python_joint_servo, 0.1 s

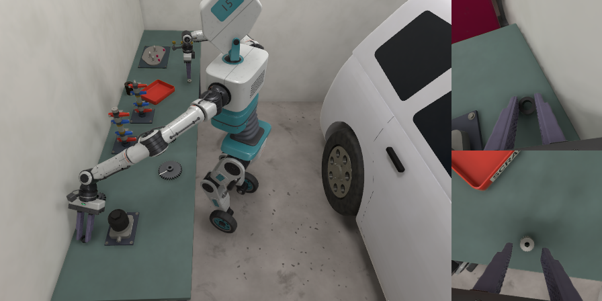R joints 85 49 -91 86 -93 85 7, 520 -296 66, 0 0 -100, 50 -87 0, 50. L joints 85 78 -124 47 -109 55 93, 292 879 20, -16 62 -77, 97 25 0, 28. Torso joints 345. Base. Camera -419 1086 1129, 28 -61 -74, -89 -46 4
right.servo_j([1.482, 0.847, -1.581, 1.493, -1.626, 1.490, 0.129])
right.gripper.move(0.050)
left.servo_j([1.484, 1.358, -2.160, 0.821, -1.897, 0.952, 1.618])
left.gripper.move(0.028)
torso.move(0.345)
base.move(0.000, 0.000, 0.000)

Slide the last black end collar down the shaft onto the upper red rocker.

right.servo_j([1.482, 0.849, -1.581, 1.496, -1.626, 1.489, 0.130])
left.servo_j([1.550, 1.403, -2.149, 0.898, -1.968, 0.997, 1.621])
left.gripper.move(0.000)
